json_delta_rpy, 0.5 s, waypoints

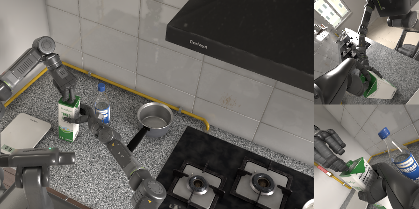R 518 308 148, -31 94 -17, 95 31 0, 62, tips 18 17 124, 21 94 126, 3 92 126, -13 91 122, -28 104 103. L 513 316 238, 0 -1 -100, 22 98 -1, 3, tips 6 -38 121, 21 -46 119, 10 -65 125, -10 -43 56, -22 -42 51. Camera -335 -407 1330, 65 26 -71, 44 -89 8

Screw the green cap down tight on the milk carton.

{"right": {"position": {"x": -5.1, "y": 4.3, "z": 0.1}, "rotation": {"roll": 0.0, "pitch": 0.0, "yaw": 0.7}, "grip": 0.48, "thumb": {"thumb_x": -3.2, "thumb_y": 21.5, "thumb_z": -3.9}, "index": {"index_x": 0.3, "index_y": -4.9, "index_z": 0.8}, "middle": {"middle_x": 1.1, "middle_y": -16.6, "middle_z": -1.1}, "ring": {"ring_x": 0.9, "ring_y": -4.8, "ring_z": 0.1}, "little": {"little_x": 0.0, "little_y": 0.3, "little_z": 0.5}}, "left": {"position": {"x": 1.6, "y": 0.1, "z": 0.7}, "rotation": {"roll": 0.3, "pitch": 0.0, "yaw": -0.2}, "grip": 0.20, "thumb": {"thumb_x": 6.5, "thumb_y": 8.9, "thumb_z": 2.4}, "index": {"index_x": 1.6, "index_y": -11.4, "index_z": 4.0}, "middle": {"middle_x": -1.7, "middle_y": -4.6, "middle_z": 0.9}, "ring": {"ring_x": -0.1, "ring_y": -0.2, "ring_z": -0.4}, "little": {"little_x": 0.6, "little_y": 0.9, "little_z": 0.8}}}
